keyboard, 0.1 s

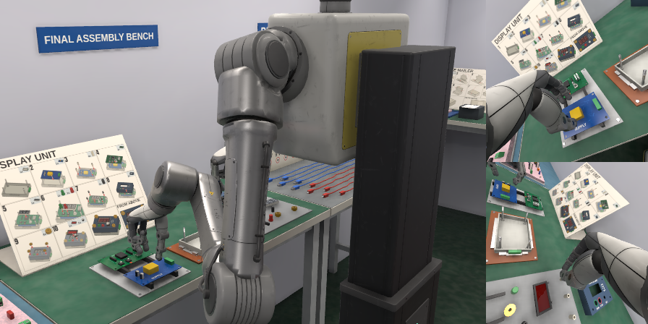R -55 508 1451, 0 100 0, -99 0 -15, 0, tips 18 43 131, 19 56 132, 7 47 78, -11 44 70. L -223 542 1087, 0 100 0, 79 0 -61, 42, tips 14 -22 134, 26 -79 135, 6 -80 136, -11 -44 71. Base. Camera 1418, 0 28 96, 100 0 0

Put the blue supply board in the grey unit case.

R> z7 L> x1
